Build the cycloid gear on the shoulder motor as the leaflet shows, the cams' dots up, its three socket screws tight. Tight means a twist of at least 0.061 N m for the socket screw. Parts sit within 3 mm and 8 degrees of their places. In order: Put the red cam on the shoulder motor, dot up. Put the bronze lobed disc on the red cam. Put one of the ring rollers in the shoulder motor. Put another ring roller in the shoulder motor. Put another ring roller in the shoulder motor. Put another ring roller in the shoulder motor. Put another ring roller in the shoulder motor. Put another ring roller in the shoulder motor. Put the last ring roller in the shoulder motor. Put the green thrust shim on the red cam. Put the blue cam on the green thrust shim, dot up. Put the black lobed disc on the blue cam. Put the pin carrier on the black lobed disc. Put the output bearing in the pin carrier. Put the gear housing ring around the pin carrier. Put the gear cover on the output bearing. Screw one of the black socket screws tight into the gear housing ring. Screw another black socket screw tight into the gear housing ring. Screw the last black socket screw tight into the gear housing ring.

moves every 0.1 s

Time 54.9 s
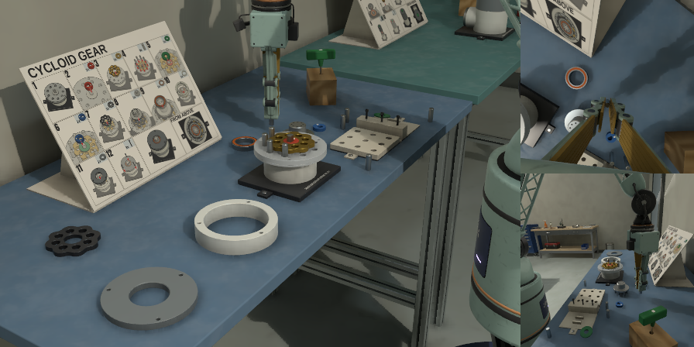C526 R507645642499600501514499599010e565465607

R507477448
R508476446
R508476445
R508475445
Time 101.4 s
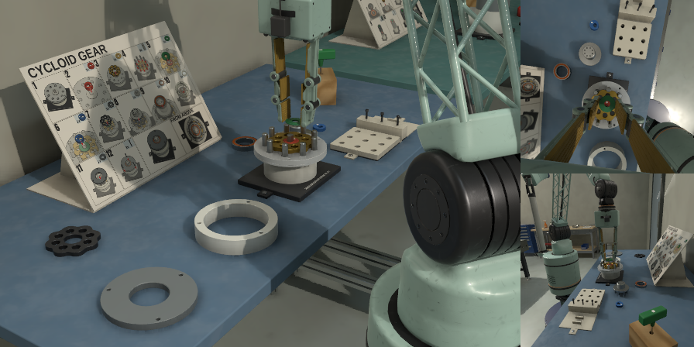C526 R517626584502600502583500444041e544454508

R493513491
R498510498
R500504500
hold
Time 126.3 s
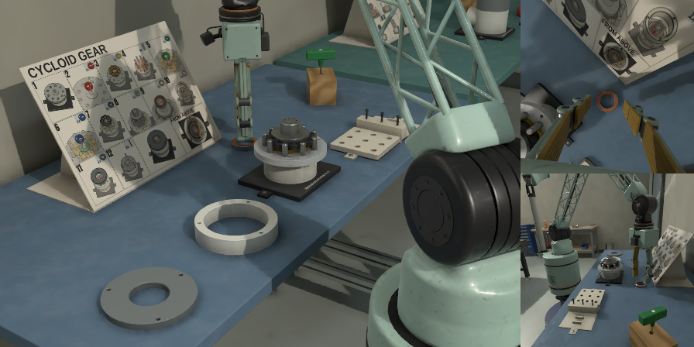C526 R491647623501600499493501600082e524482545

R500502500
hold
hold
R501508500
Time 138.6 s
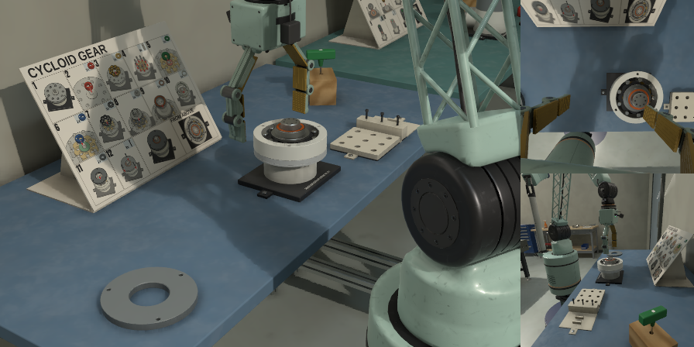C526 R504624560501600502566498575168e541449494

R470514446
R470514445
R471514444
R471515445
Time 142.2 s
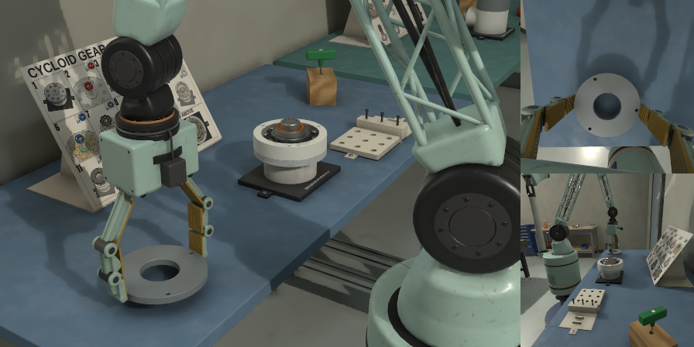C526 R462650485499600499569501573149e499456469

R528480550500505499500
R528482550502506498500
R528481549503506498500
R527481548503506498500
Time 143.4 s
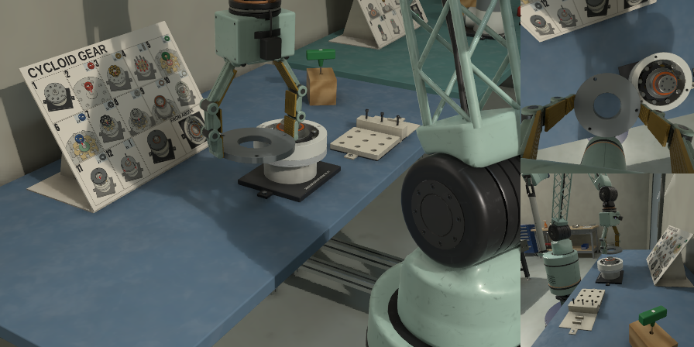C526 R500625553498600498585503553149e538449491

R531479557503507498500
R531481557502507498500
R529489552502506498500
R523505542503504497500
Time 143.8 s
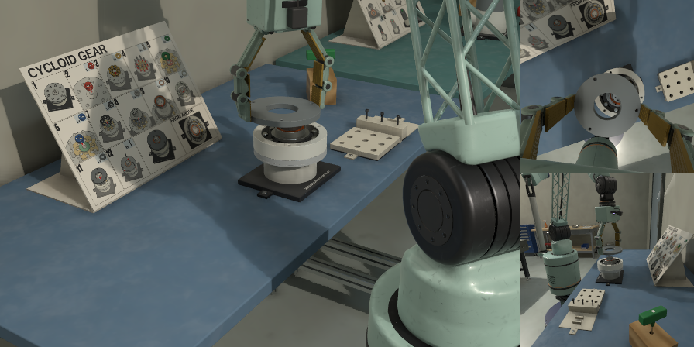C526 R512620576498600498589503545149e545450499

R515517529503503497500
R507520515
R502514505
R500506500
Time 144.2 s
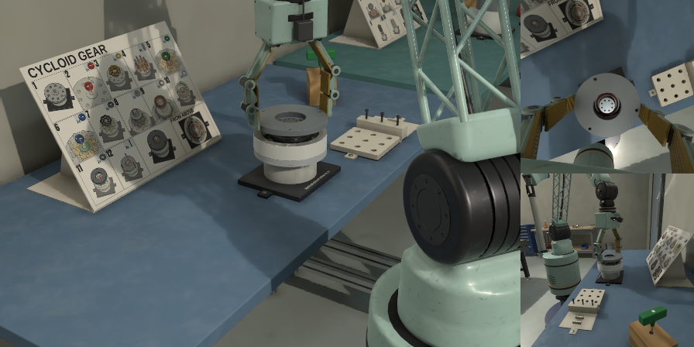C526 R516627581500600499590500543149e544454509

hold
R499498500
hold
R500501500
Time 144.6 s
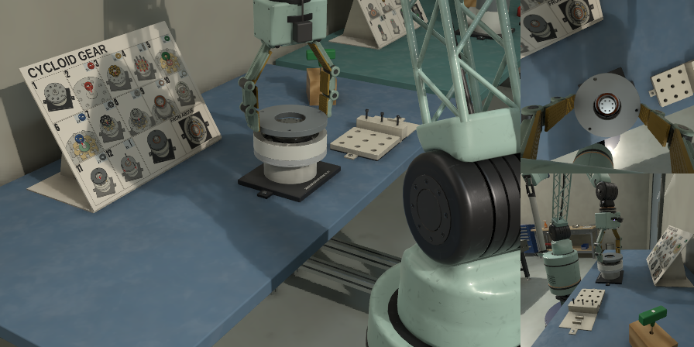C526 R515627581501600500590500543149e543454508

R500506500
R500510500
R500511500
R500508500
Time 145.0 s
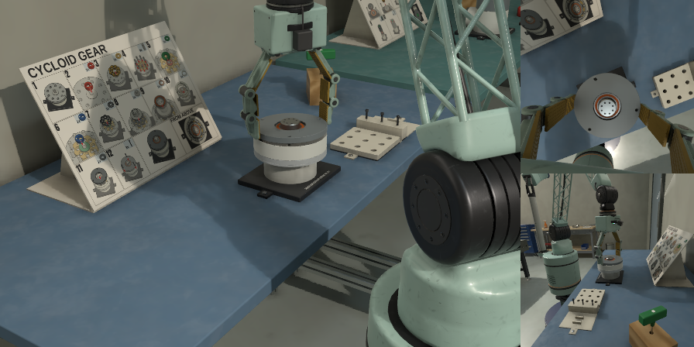C526 R515632581500600500590500543149e542456511

hold
hold
hold
hold
R500498500
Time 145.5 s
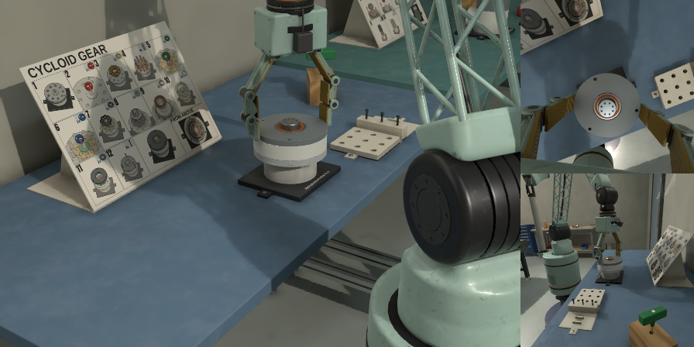C526 R516632581500600500590500543149e542456512

hold
hold
R500499500
R500500500500500500512
hold
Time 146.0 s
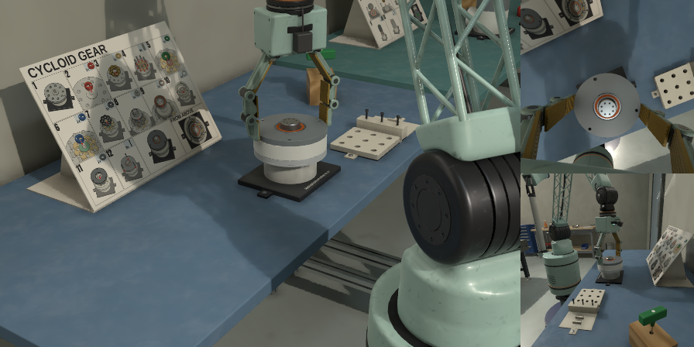C526 R515632581500600500590500543155e542456512

hold
hold
R500498500
R500491500
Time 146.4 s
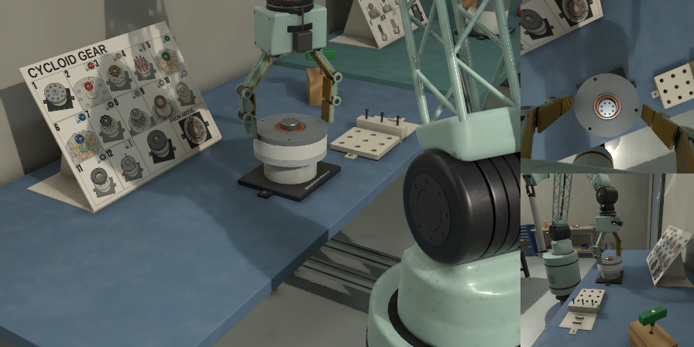C526 R515631581500600500590500543161e542456511

R502481502500499501460
R508470511500496501460
R516467521500492500460
R526481534499484499460
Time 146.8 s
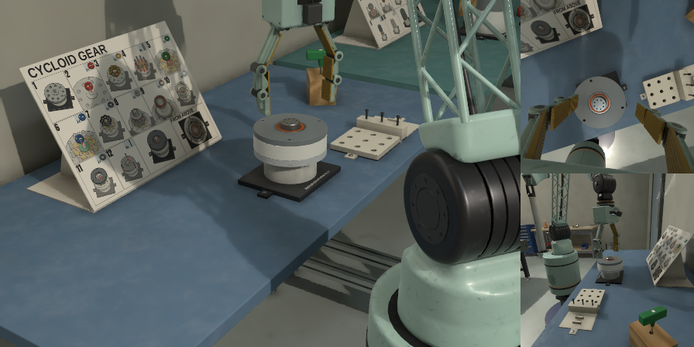C526 R520619588499600501585500552132e547453506

R534499544499478499460
R538510550500476500460
R539512549501476500460
R538514549501477499460
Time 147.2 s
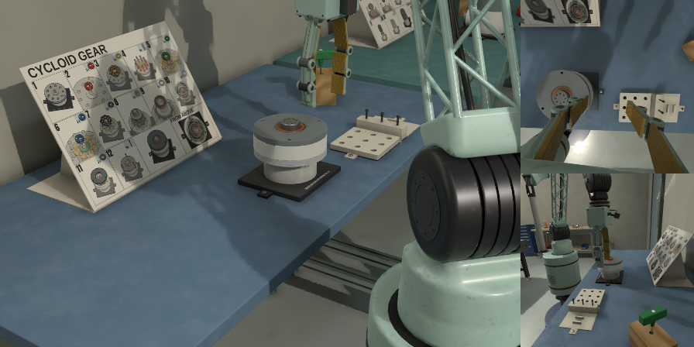C526 R536622609498600498561502579088e553459520

R538515549502478498460
R538514548502477498460
R538514548502477499460
R537514547503478499471
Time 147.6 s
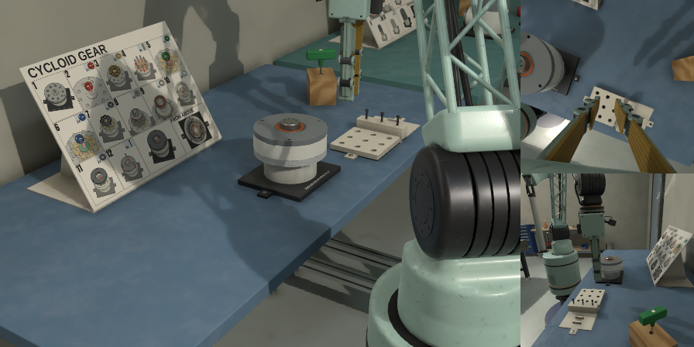C526 R552628630499600498530503595031e560469537

R534514543503480499500
R527514534503483499500
R521516526502487499500
R512516515502493498500
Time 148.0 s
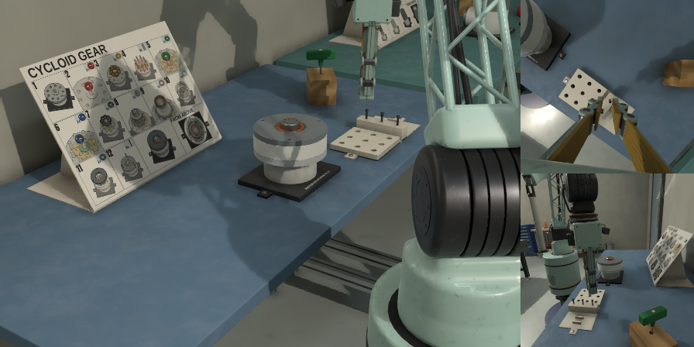C526 R563634643499600498508502600024e566478549

R505515507
R501509502
R501502500
hold
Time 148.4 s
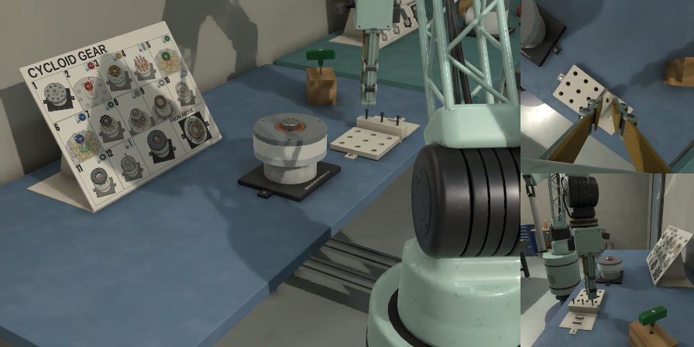C526 R564637644500600499507501600024e566480552

R500500500501500500500
hold
R500502500
R499508500
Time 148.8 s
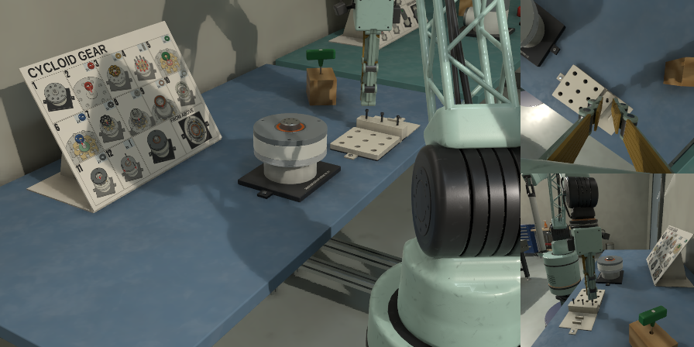C526 R564638644500600500507500600024e566480551

R499514501
R499514501
R500511500500500500476
hold
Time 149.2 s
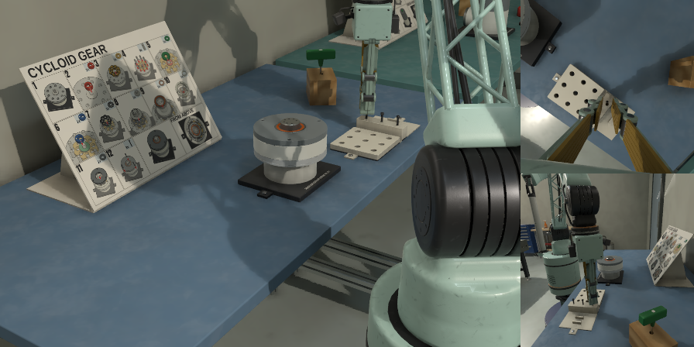C526 R563643644500600500507500600018e566482554

R500502500
hold
hold
hold
R500498500
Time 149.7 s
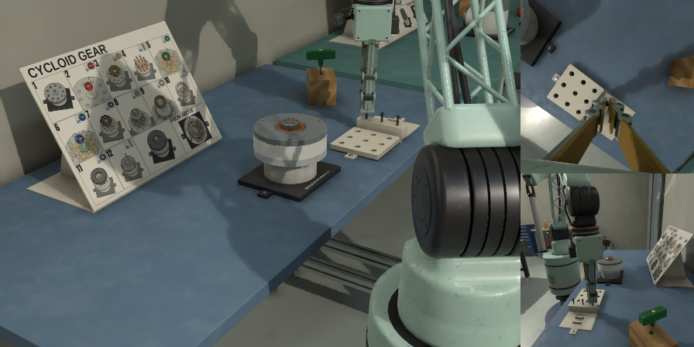C526 R563643644500600500507500600007e566482554

R500489500
R500478500
R499463499
R495456496500497500500
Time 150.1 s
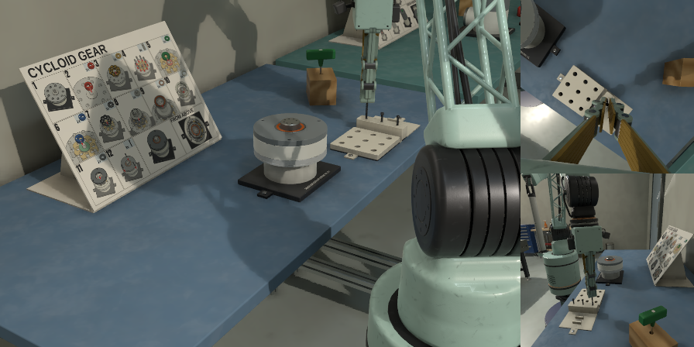C526 R563634644500600501507499600007e566478549

R482463484499485500500
R470478474499473500500
R463487469499467499500
R461488467499466500500
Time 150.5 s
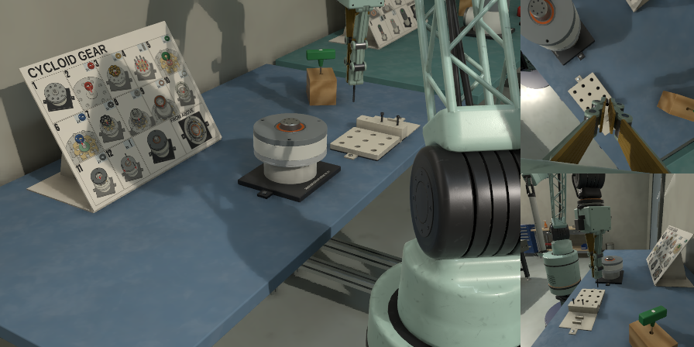C526 R552622634501600501473499596007e560469538

R461488466498466501500
R462488466498467501500
R461489467498467501500
R461489467498466501500
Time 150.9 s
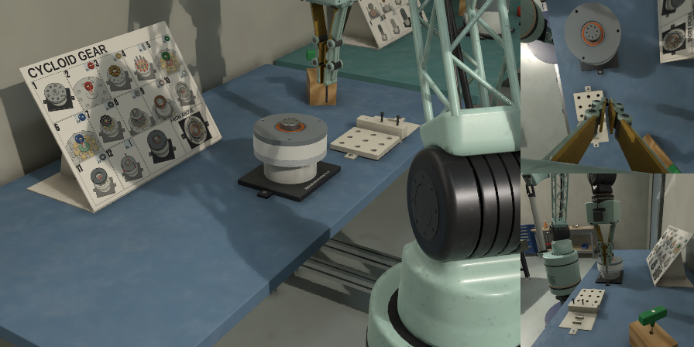C526 R535617620501600502429499570007e552462525

R462489467498466501500
R461489466498466501500
R461489467498466501500
R462489466498466501500
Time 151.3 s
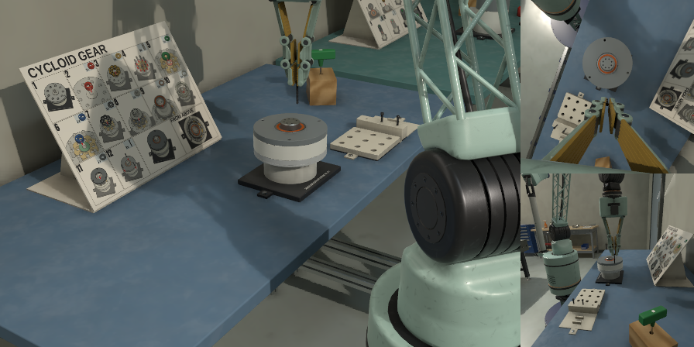C526 R518612605501600502403501525007e546456514

R464490469498468501500
R468494472497472501500
R475499480497478501500
R483505486498484502500
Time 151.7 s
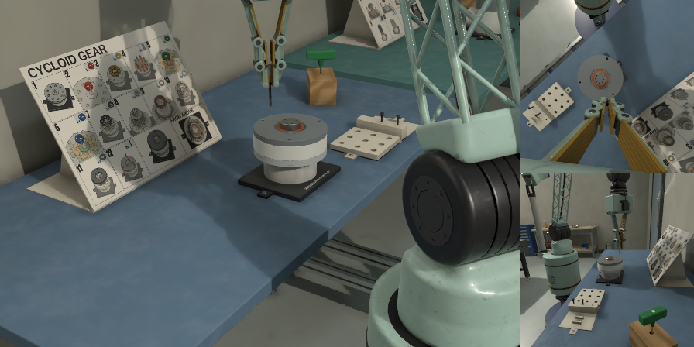C526 R504609593502600501402502482007e541454506

R491511492499492502500
R496513496
R498508499499500501500
hold
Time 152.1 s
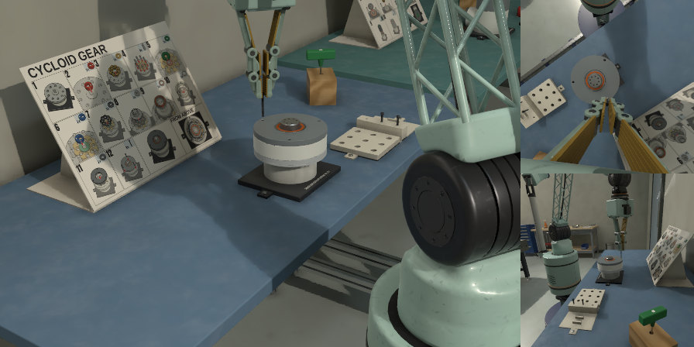C526 R502613591500600500403500475007e539454507

hold
hold
R500505500
R501510500
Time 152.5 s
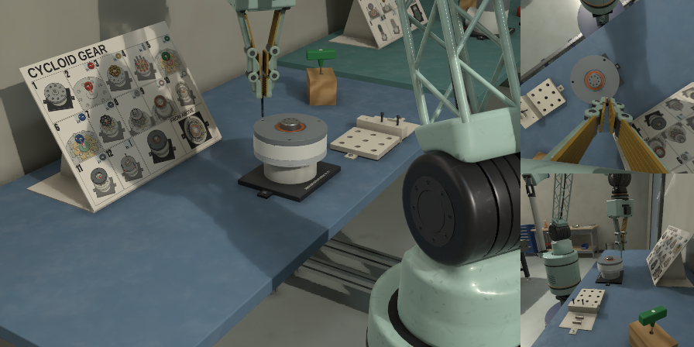C526 R502614591500600500403500475007e539455508

R500515501
R500517500
R500520500
R500519499
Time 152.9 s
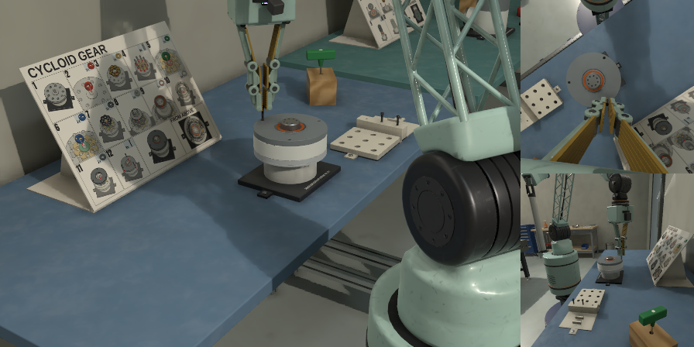C526 R502621591500600499403500475007e537457512

R500515500
R500511500
R500506500
hold
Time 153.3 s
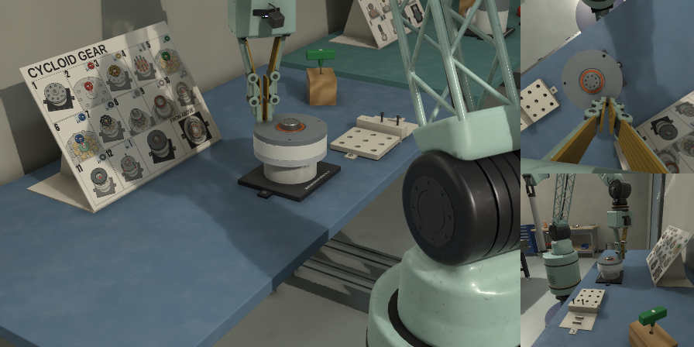C526 R502626591500600500403500475007e536459515

hold
R500501500500517500500
R500501500500534500500
R500501500500539500500
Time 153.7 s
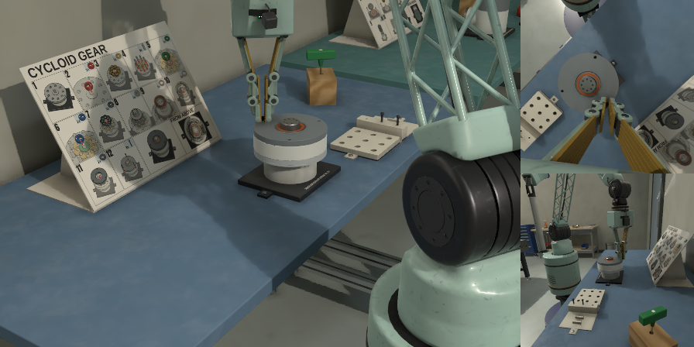C526 R502626591500600500400500500007e536459515

R500501500500539500500
R500501500500539500500
R500501500500539500500
R500501500500540500500
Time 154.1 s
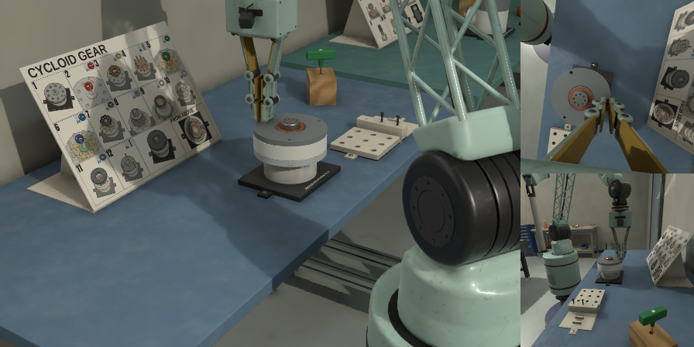C526 R502626591500600500418500557007e536459514

R500501500500540500500
R500501500500540500500
R500501500500539500500
R500501500500539500500
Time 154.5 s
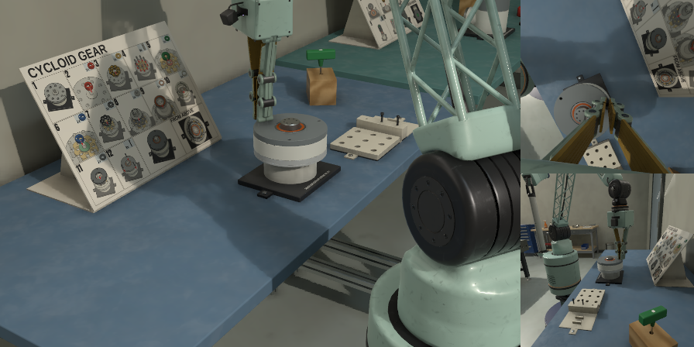C526 R502626591500600500465500594007e536458514

R500501500500539500500
R500501500500539500500
R500501500500540500500
R500501500500540500500
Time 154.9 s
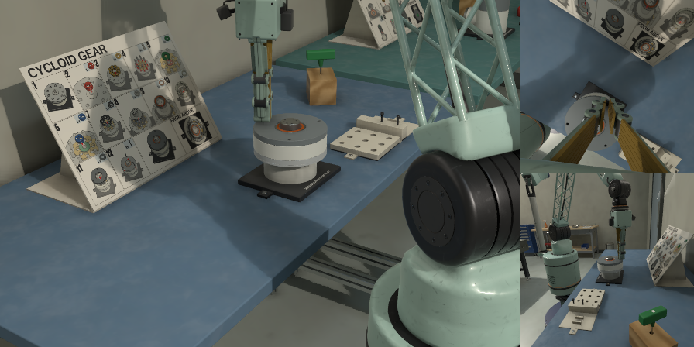C526 R502626591500600500525500597007e536458514

R500501500500539500500
R500501500500539500500
R500501500500540500500
R500501500500540500500
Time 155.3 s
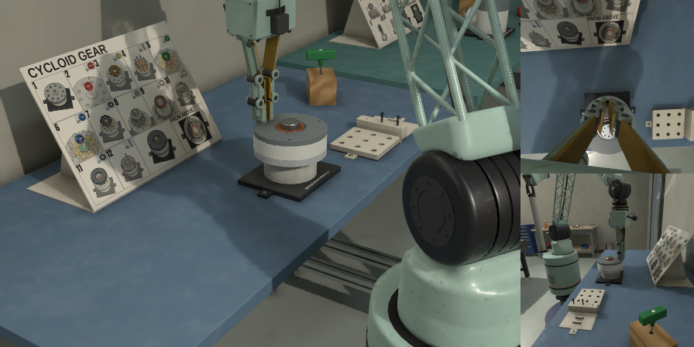C526 R502626591500600500575499566007e536458514

R500501500500539500500
R500501500500539500500
R500501500500539501500
R500501500500539501500
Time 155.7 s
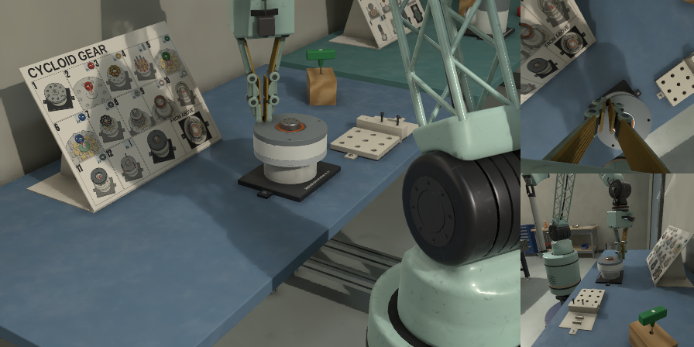C526 R502626591500600500599500511007e536459514

R500501500500539500500
R500501500499539500500
R500501500500539500500
R500501500500539500500
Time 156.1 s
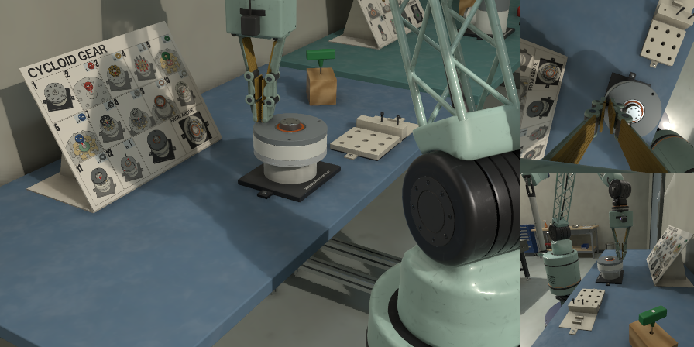C526 R502626591500600500588500453007e536459515

R500501500500540500500
R500501500500539501500
R500501500500539500500
R500501500500539500500
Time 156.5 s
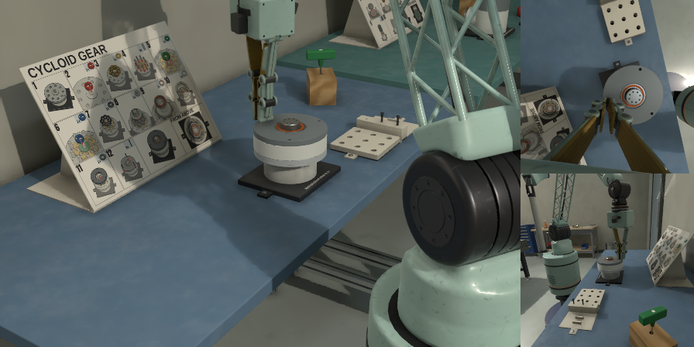C526 R502626591500600500545500411007e536459514

R499500500500539500500
R500500500500539501500
R500500500500539500500
R500500500500539500500
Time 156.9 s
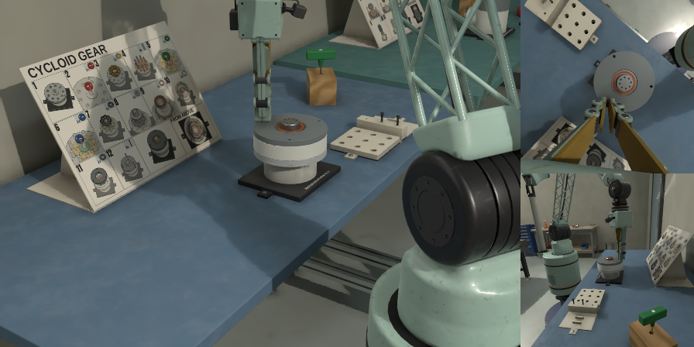C526 R502626591500600500486500401007e536459514

R499500500500538500500
R500500500500539500500
R500500500500539500500
R500500500500538500500
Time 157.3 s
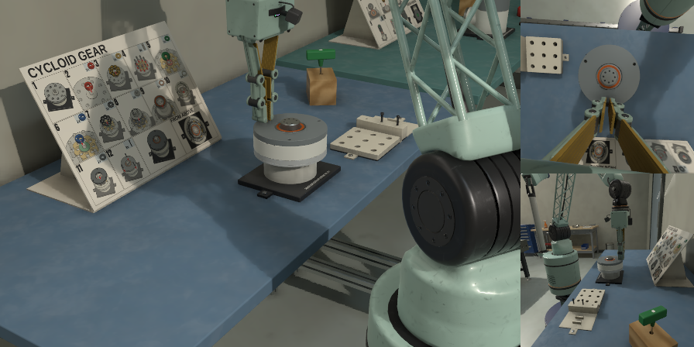C526 R502626591500600500433500426007e536459515

R500500500500525500500
R500500500500509500500
hold
hold
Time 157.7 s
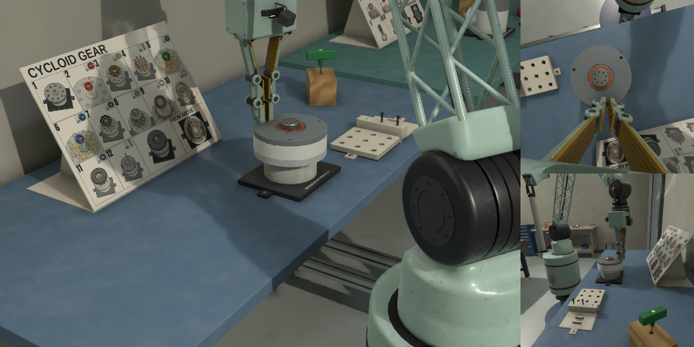C526 R502626591500600500418500443007e536459515

R500500500500501500510
R500500500500501500507
hold
hold
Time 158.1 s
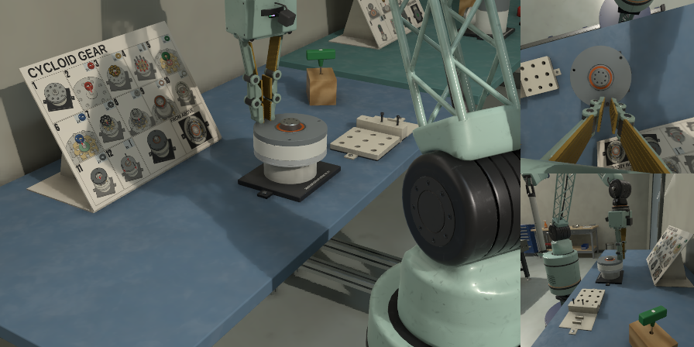C526 R502626591500600500417500444014e536459515

hold
hold
R500501500500493500500
R500501500500478500500
R500501500500465500500
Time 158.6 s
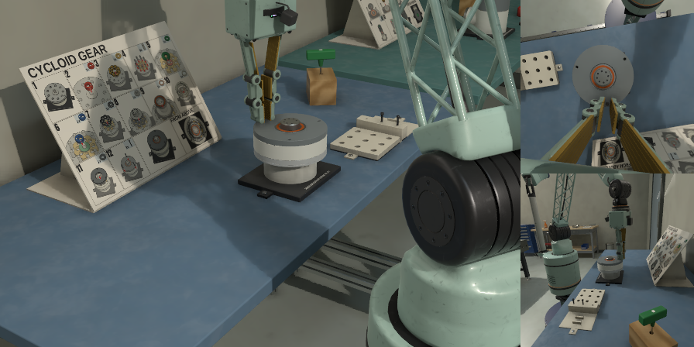C526 R502626591500600500427500432014e536459515

R500501500500461500500
R500501500500461500500
R500501500500461500500
R500501500500460501500
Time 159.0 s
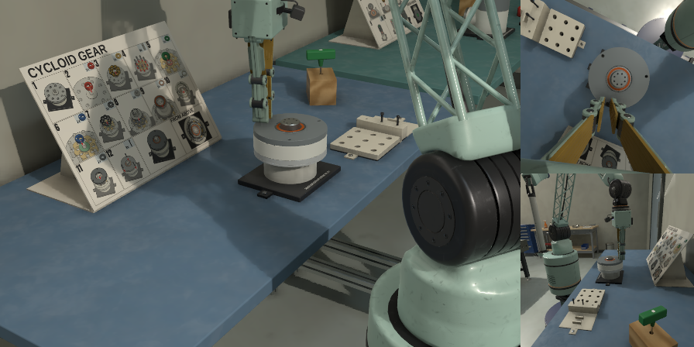C526 R501626591500600500478500402014e536459515

R500501500500461501500
R500501500500461500500
R500501500500461500500
R500501500500461500500
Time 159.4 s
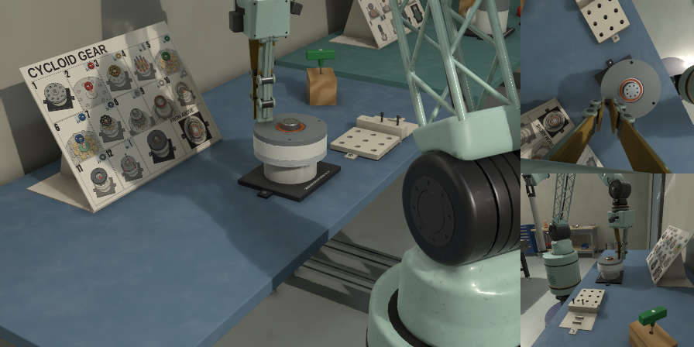C526 R502626591500600500538500408014e536459515

R500501500500461500500
R500501500500461500500
R500501500500461500500
R500501500500461500500
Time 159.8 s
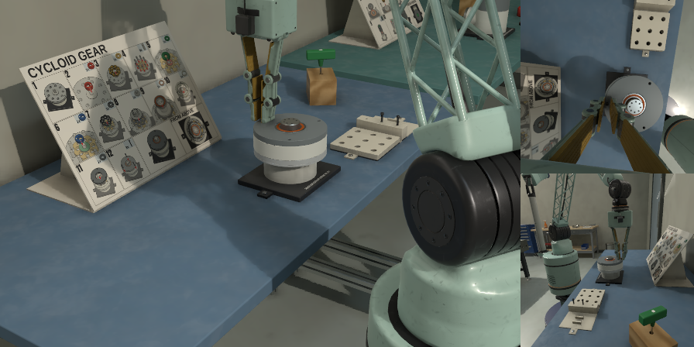C526 R502626591500600500584500446014e536459514

R500501500500461500500
R500501501500461500500
R499501501500461500500
R500501500500461500500
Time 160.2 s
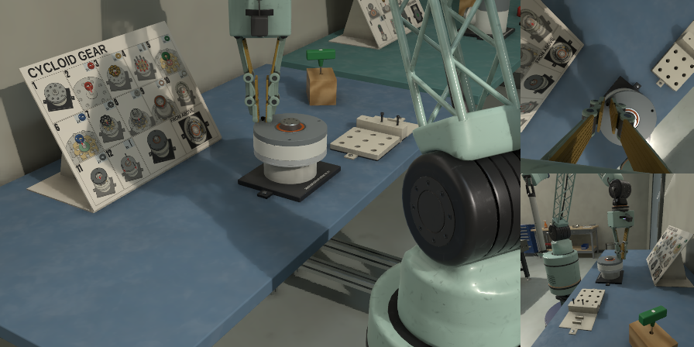C526 R501626591500600500600500503014e536459515

R501501499500461500500
R500501499500461500500
R500501500500461500500
R500501500500461500500
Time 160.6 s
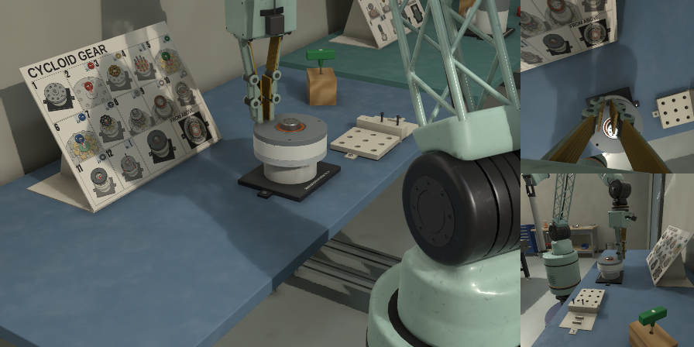C526 R501626591500600500580500559014e536459514

R500501500500461500500
R500501500500461500500
R500501500500461500500
R500501500500461500500
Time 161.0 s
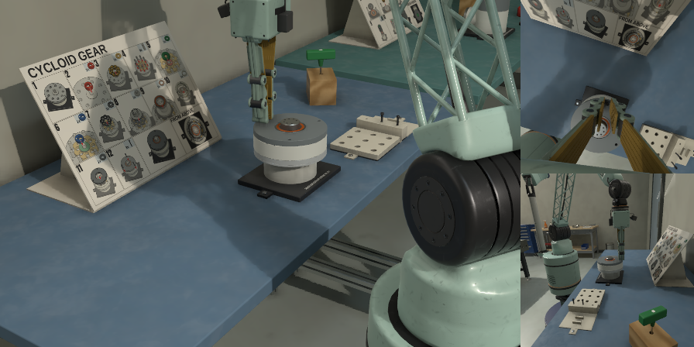C526 R502626591500600500533500595014e536459514

R499501500500461500500
R500501501500461500500
R500501500500461500500
R500501500500461500500
